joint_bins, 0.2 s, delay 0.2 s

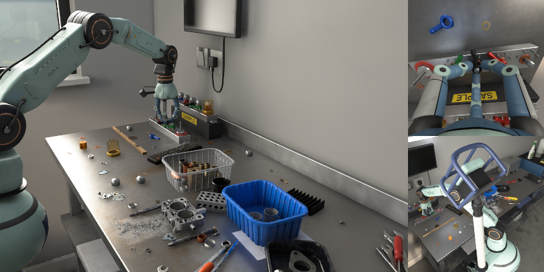R joints -23 42 63 -4 65 -28, 565 249 50, 1 1 -100, 60 80 1, 18, tips 0 -15 146, 16 9 146, -15 9 147. Torso joints 237. Base. Camera -55 -1033 488, 49 80 -34, 85 -52 1

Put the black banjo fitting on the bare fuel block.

128 128 128 128 128 128 46 128 126 128 129 129 128 128 128 128 128 128 128 128
